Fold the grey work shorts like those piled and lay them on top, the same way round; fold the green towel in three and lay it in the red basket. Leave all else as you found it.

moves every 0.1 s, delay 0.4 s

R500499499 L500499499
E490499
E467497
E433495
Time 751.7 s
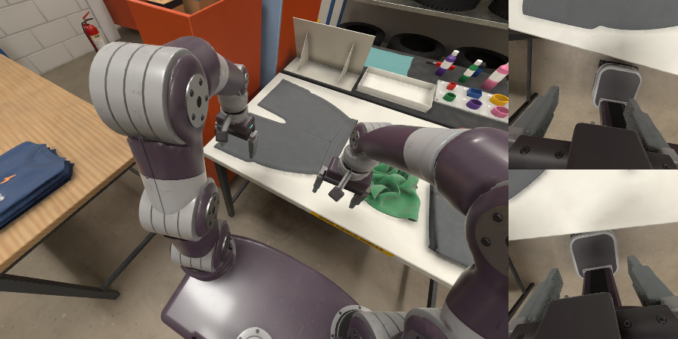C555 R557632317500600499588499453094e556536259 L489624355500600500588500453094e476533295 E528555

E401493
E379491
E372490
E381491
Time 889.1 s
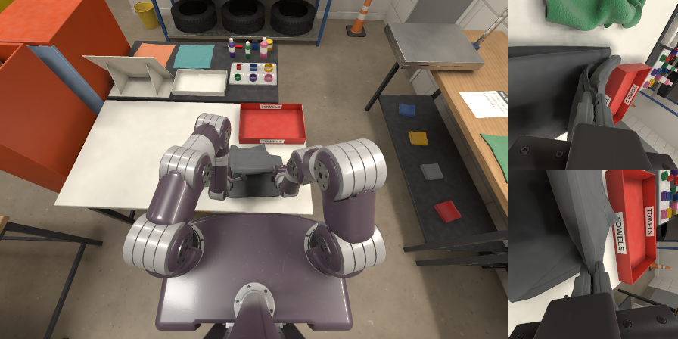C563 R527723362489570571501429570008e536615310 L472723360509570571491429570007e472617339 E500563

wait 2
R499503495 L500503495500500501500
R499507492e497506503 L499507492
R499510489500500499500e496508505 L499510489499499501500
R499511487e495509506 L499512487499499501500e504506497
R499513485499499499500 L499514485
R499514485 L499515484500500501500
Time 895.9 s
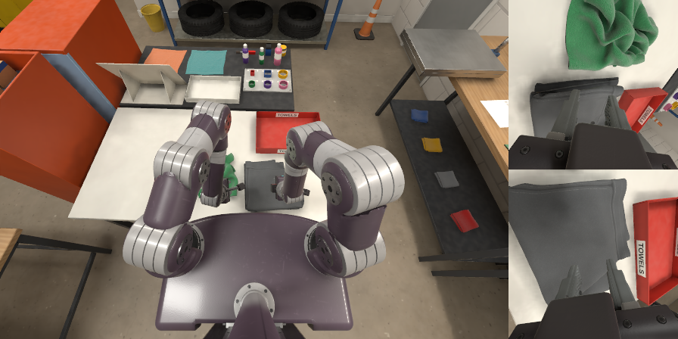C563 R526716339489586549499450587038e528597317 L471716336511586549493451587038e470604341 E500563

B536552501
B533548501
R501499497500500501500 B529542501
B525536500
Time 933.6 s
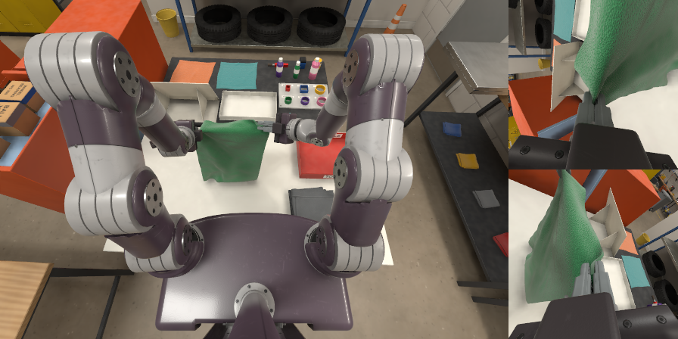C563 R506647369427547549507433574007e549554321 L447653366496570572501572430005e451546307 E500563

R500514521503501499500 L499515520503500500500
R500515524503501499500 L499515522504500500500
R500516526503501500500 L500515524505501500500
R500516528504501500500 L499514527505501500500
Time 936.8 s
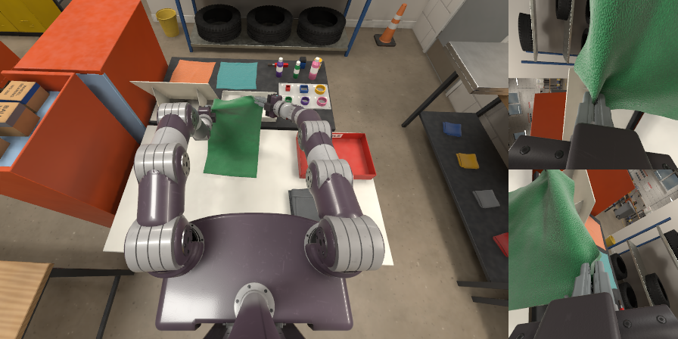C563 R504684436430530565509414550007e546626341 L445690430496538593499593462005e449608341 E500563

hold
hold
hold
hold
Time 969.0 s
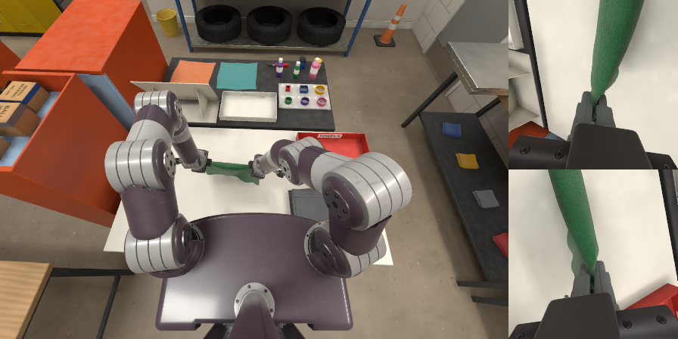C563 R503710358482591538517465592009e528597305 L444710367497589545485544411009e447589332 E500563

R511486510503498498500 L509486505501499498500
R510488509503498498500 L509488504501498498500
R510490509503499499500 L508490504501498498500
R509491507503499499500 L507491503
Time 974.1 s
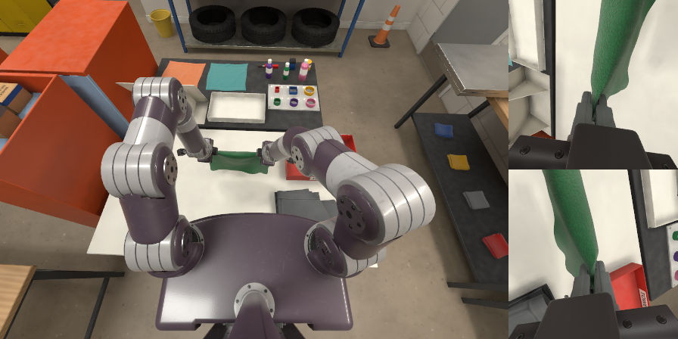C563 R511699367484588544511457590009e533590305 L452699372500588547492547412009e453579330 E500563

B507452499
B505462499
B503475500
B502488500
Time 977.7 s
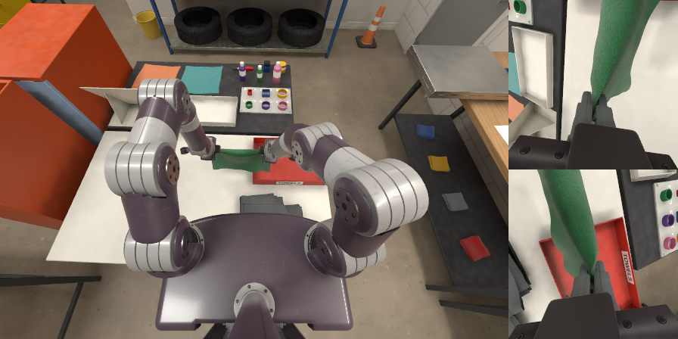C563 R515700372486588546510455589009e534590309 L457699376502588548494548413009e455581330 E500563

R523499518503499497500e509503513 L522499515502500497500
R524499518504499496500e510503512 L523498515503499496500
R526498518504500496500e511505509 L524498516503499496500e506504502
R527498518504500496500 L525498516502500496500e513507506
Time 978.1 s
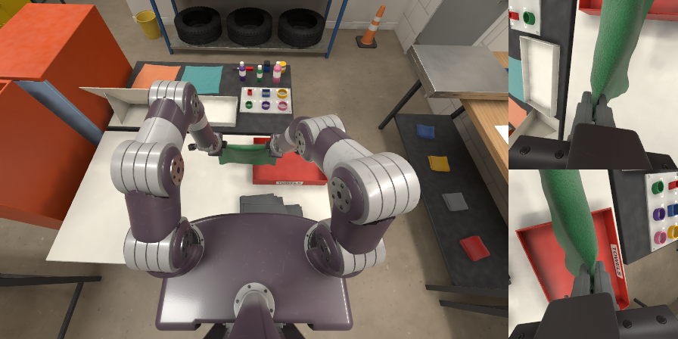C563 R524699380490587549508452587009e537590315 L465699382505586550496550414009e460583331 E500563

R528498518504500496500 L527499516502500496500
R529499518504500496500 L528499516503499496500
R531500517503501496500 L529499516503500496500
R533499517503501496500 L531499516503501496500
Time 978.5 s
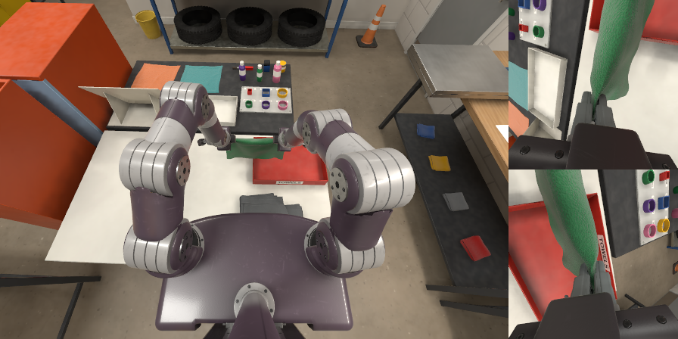C563 R534698388494585552505448585009e541591319 L475698389510584553499553415009e465584332 E500563

R535499517503501496500 L534499515503501496500
R537499517504501495500 L536499516503501496500
R537499516504501495500 L535500516502501496500
R536499515504501496500 L534500515502501495500
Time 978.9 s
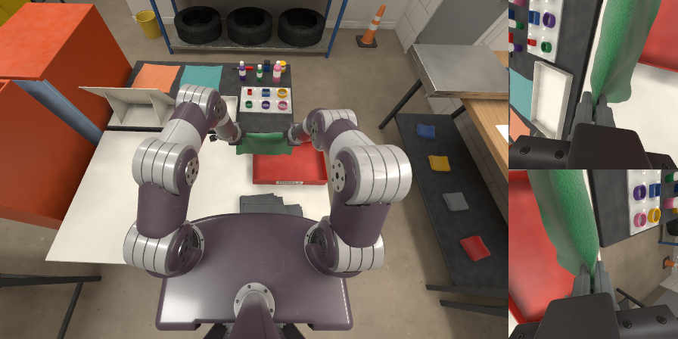C563 R546699395499583555502445583009e547594322 L487699397514582555502556417009e471589333 E500563

R533500514503501496500 L531500514503501495500
R529501513503502496500 L528501513503501496500
R524501512503502496500 L522501512503501496500
R519502511503501496500 L518502510503501497500
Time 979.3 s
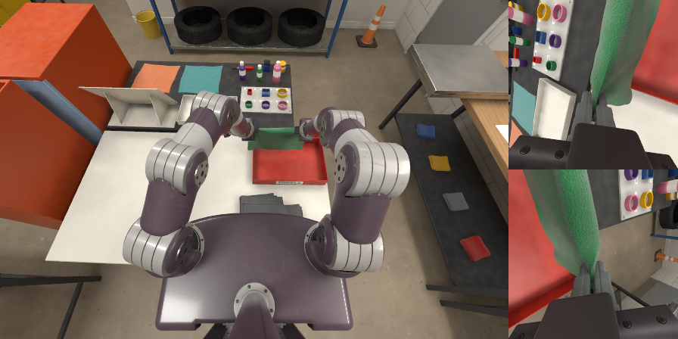C563 R561699403505581559500441581009e554598325 L502700404519579558505558419009e478595334 E500563

R516505510504500497500 L515505510503501497500
R515507509503500498500 L513507510503500497500
R512509508503501498500 L511509508503500498500
R509510506 L508510506503500498500
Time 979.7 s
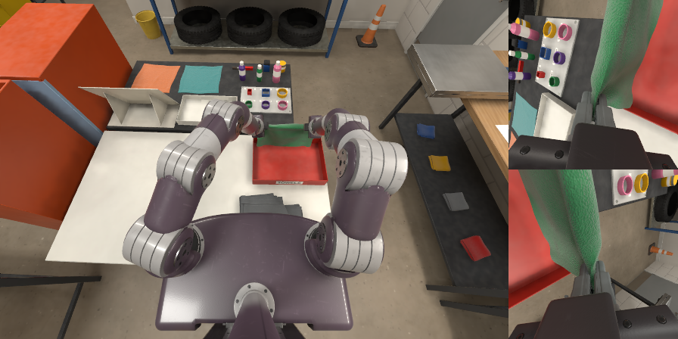C563 R572701408510579561499439579009e558604326 L513701409524576560506560421009e482602334 E500563

R506510503503500498500 L505511503503500498500
R503509501 L502510501
R501509501 L500510500
R500510500 L499510500
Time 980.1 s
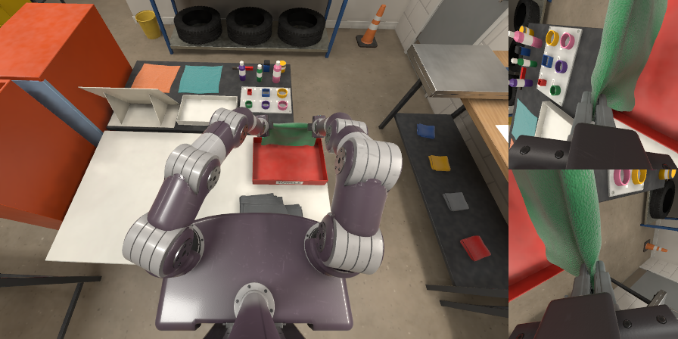C563 R577706412512577563498437577009e560611327 L518705413527573563508563423009e484610334 E500563

R500511499 L499511500
R500510500 L500511499
R500509500e501506508 L500510499
R499508499 L499508499
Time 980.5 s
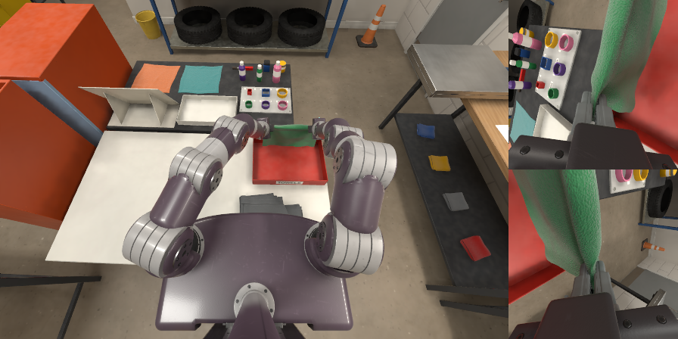C563 R578710413513576564497436576009e560617328 L519710414527572564509564424009e484616334 E500563

R499504498 L498505498
hold
hold
hold
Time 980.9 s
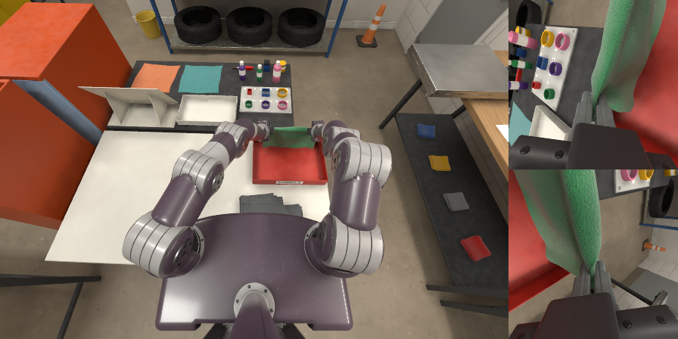C563 R578714413513575564497435576009e561619330 L519714414527572564509564424009e484621334 E500563

hold
hold
hold
R498498499 L498498499
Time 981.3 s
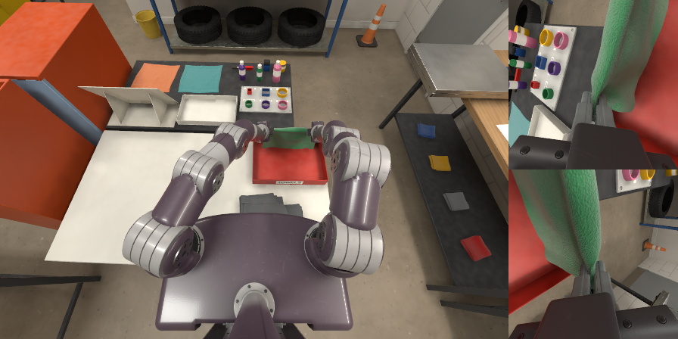C563 R578715413513575564497435576009e561620330 L519715414527572564509564424009e484622334 E500563

hold
hold
hold
hold
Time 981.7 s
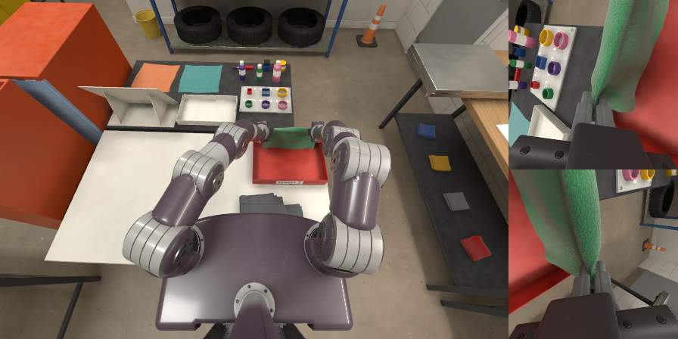C563 R578715413513575564497435576009e561620330 L519715414527572564509564424009e484622334 E500563

hold
R499499499
R499502499 L499502498
R499504499 L499505498
R500506499500500500500 L499507498
R500507498 L500507498
R499506497499500500500 L500507497
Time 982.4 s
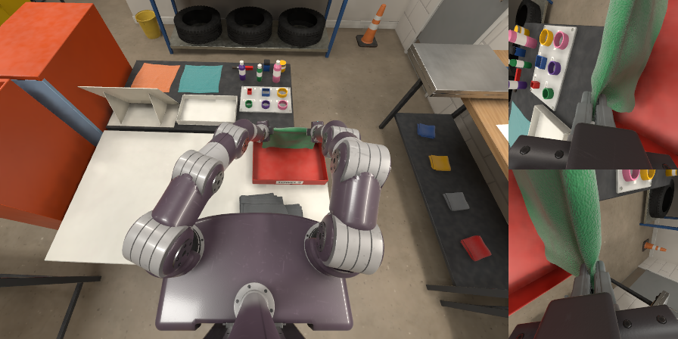C563 R578715413513576564497436576009e561620330 L519715414527572564509564424009e484622334 E500563

R499505495 L499505495
R499503490499500499500 L498504489499501500500
R499503484498500499500 L499503484497501500500
R499503481497500500500 L499502481496500500500
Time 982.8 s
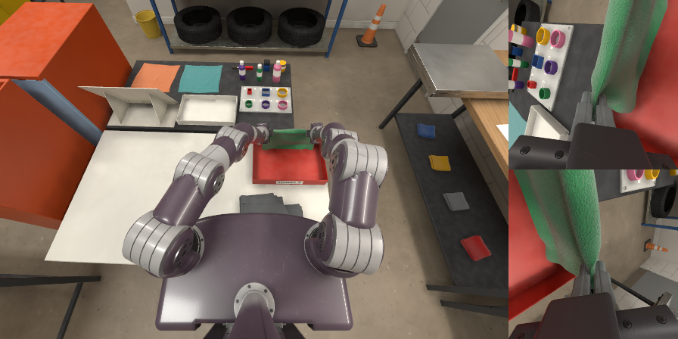C563 R578719413513577563498437577009e561623330 L519719414527572564509564424009e484626333 E500563

R500503480496500500500 L499503480496500500500
R500503482496500500500 L500503481496500501500
R500503483496500500500 L500503483496500501500
R500503485497500500500 L499503485497500501500
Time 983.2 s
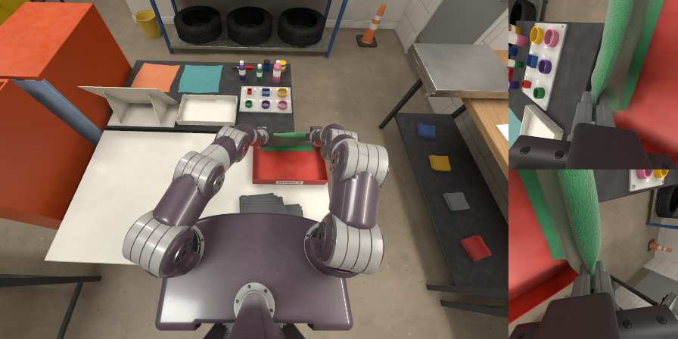C563 R578721408513579561498439579009e561622329 L519721408528574561508561421009e484623333 E500563

R499502487497500500500 L499502487498500500500
R499500492 L499501492498500500500
R500499497
hold
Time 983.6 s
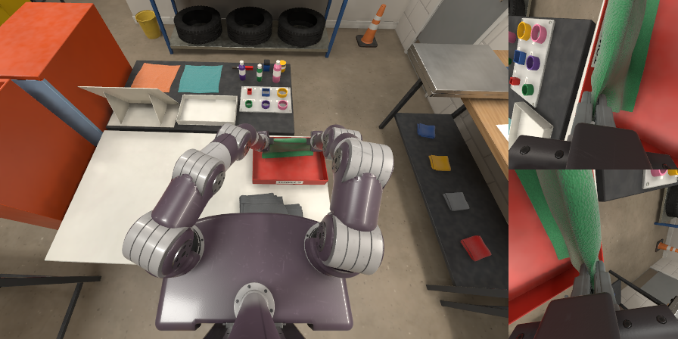C563 R578723401513582556498444582009e561619328 L519723402527578557507557418009e486620332 E500563

hold
hold
hold
hold
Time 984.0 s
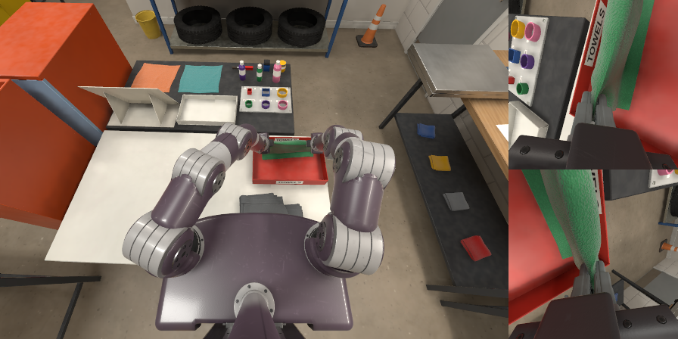C563 R578723399513583555498445583009e561618328 L519723400527579555507556417009e486620332 E500563

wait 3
R499499498499500500500
hold
hold
R500498499
hold
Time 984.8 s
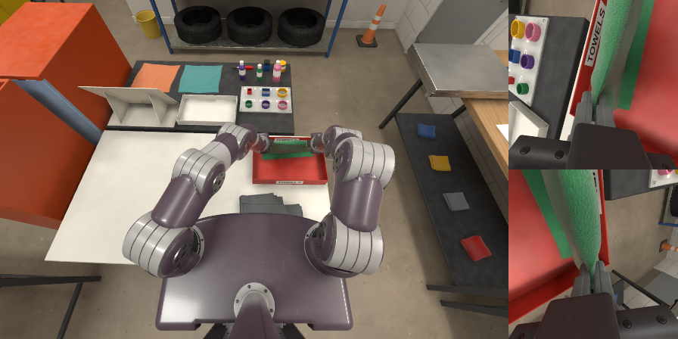C563 R578723399513583555498445583009e561618328 L519723400527579555507556417009e486620332 E500563

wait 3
Re501501501 L499498498e500501500
Le500501500
R500498498
Re500501499 L499498499e501500502
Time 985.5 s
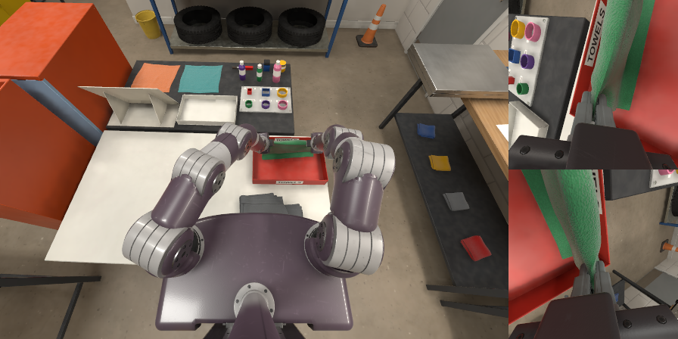C563 R578723399513583554498445584009e561618328 L519723400527579555507556417009e486620332 E500563

hold
R499498499
Re500501501 Le500501501
hold
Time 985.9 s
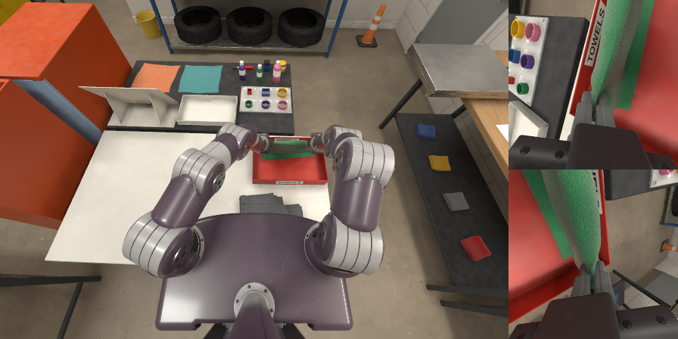C563 R578723399513583554498445584009e561618328 L519723400527579555507556417009e486619332 E500563

hold
hold
hold
hold
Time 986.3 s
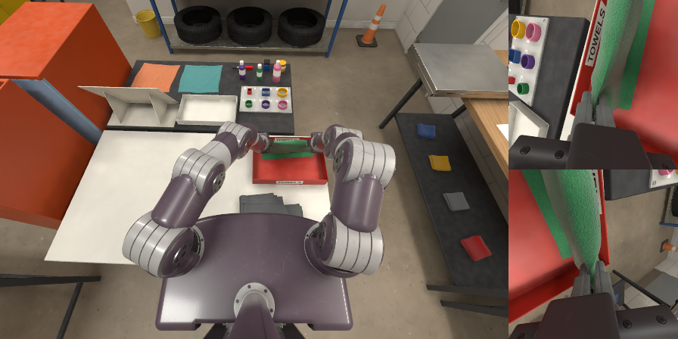C563 R578722399513583554498445584009e561618328 L519723400527579555507556417009e486619333 E500563

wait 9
R499493499501500500500 L499494499501500499500
R500488499 L499488500502500499500
R500485500502500499500 L499484501502500499500
R500484501503500499500 L500484502502500499500
R500483503503499499500 L500483503502500499500
R501482505503499499500 L500481505503500498500
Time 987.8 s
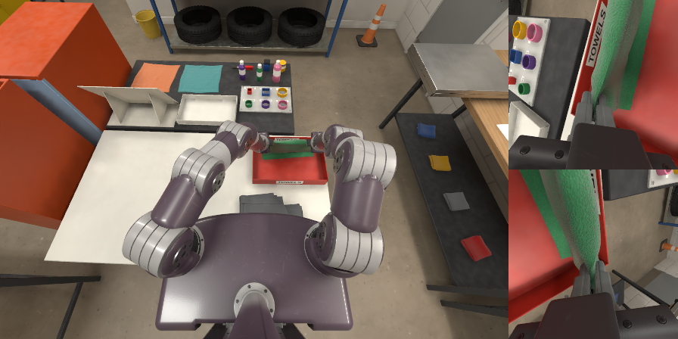C563 R578720399512582555498444583009e561616327 L519721400527578556507557418009e486617332 E500563

R500481507504500499500 L499481507504500498500
R500480508504500499500 L499480509505500499500
R500479512505499499500 L499479513505499499500
R500478517506500499500 L499479516505499498500
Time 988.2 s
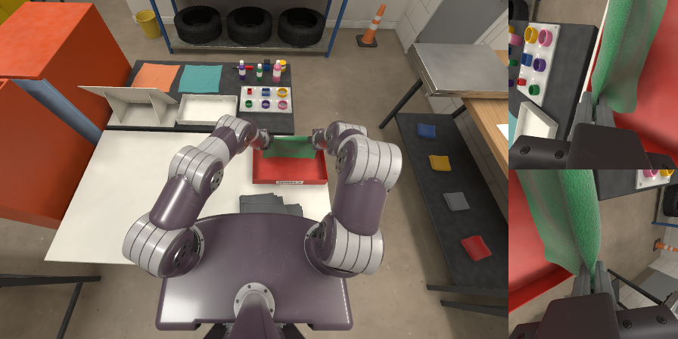C563 R578714401513580559497441581009e561611326 L519714402528576559508560420009e486611333 E500563

R499480520506500499500 L499480519506499498500
R499482522506500499500 L499483521506500498500
R499486522507499499500 L499487522506500498500
R499489522507499499500 L499489522507499499500
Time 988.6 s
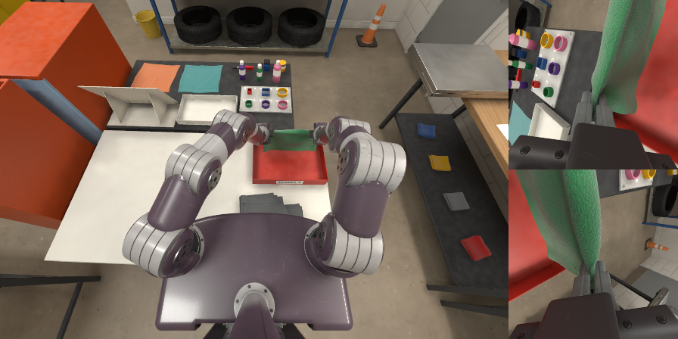C563 R578705407514576564497436577009e561607327 L519705408529571564509565424009e485607333 E500563

R499490522507500500500 L499490522507499499500
R499492521506500500500 L499492521507499498500
R499494519505500499500 L499494520506499498500
R499496517505500499500 L499496517505499499500
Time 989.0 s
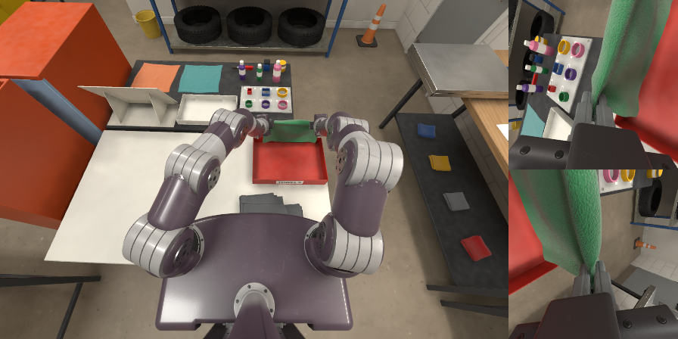C563 R578700417514570570496430571009e560609328 L520700418530564570511571430009e483609334 E500563

R500497515 L499497515504500499500
R500498512503499500500 L499498513503500499500
R499498510503499500500 L499499510
R499499509503500500500 L499500508502499500500
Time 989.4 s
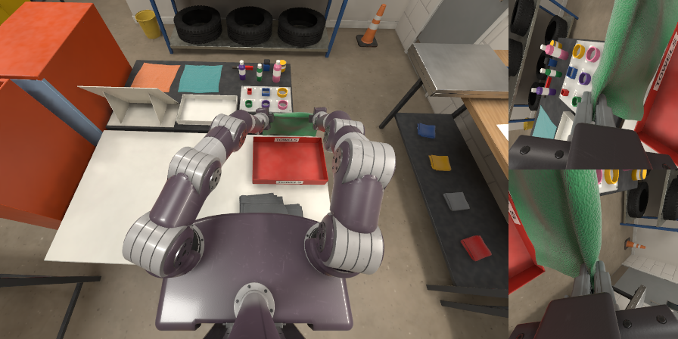C563 R578698426515565575495425566009e560614331 L520698427531558575513576436009e482616335 E500563

R499499507 L498499506
R499499505502500499500 L499499504502500500500
L499499502
hold
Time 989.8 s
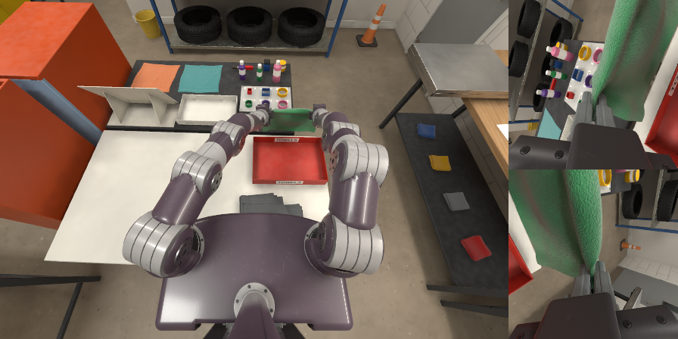C563 R579698431514563577495423564009e560619332 L520698432531556577514578438009e481623335 E500563

R500499498501500500500
hold
hold
R499498499
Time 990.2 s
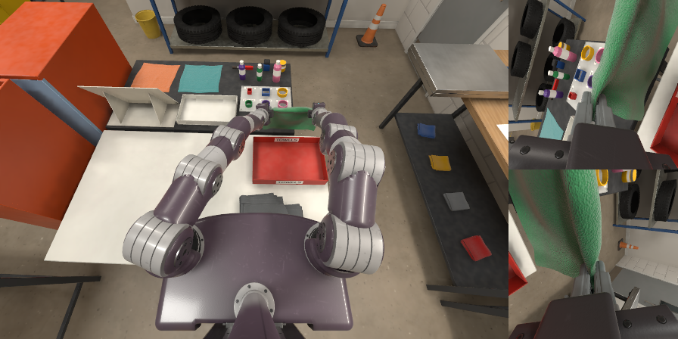C563 R579698433514562577495422563009e560621333 L520699434531555578514579440009e481627335 E500563

hold
hold
R499502498e500507500 L498502498e500505500
R499510498e500515500 L499510497e500513500
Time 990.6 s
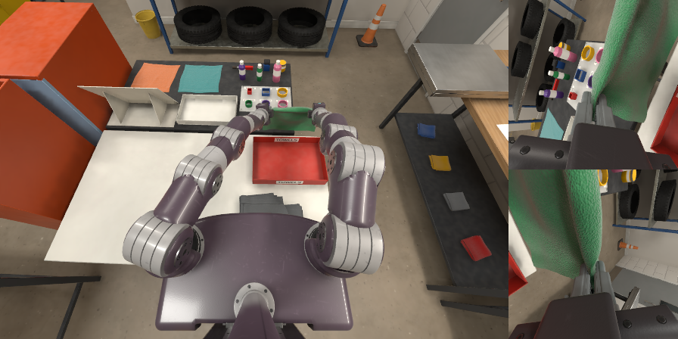C563 R579698433514562577495422563009e560621333 L520698434531555578514579440009e481627335 E500563

R499517499e500522500 L499517498e500522500
R500520499e500524501 L499520499e499525500
R500518499e500522501 L499518499e499522500
R499510499e500516500 L499511498e500515500
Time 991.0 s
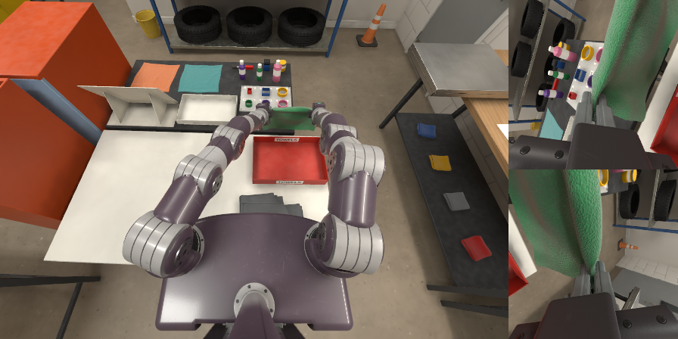C563 R579699433514562577495422563009e560621333 L520699434531555578514579440009e481626336 E500563

hold
hold
hold
hold
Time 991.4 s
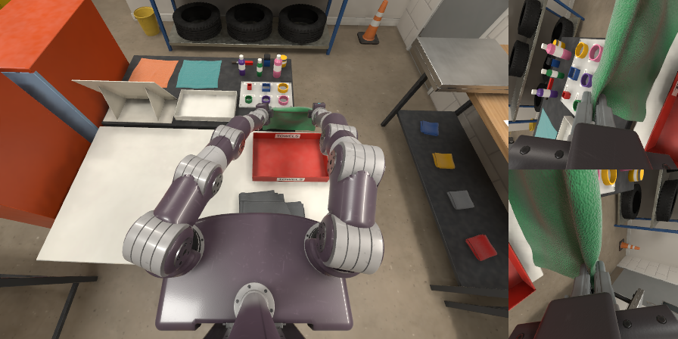C563 R579698433514562577495422563009e560621332 L520698434531555578514579440009e481626335 E500563

R500499499
hold
hold
hold
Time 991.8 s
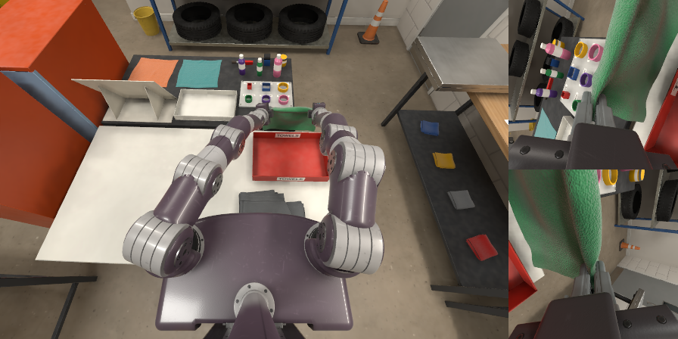C563 R579698433514562577495422563009e560621333 L520698434531555578514579440009e481626336 E500563

hold
hold
hold
hold
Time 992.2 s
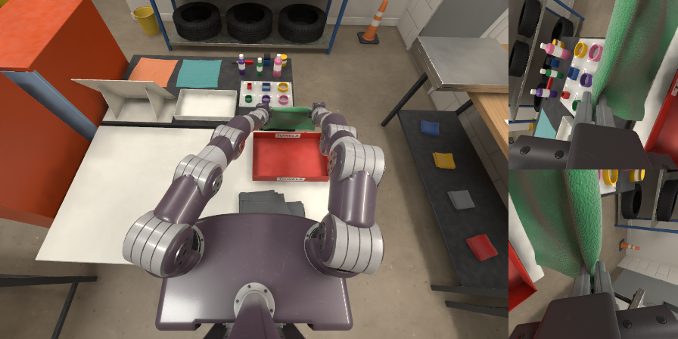C563 R579698433514562577495422563009e560621332 L520698434531555578514579440009e481626335 E500563

hold
hold
hold
hold
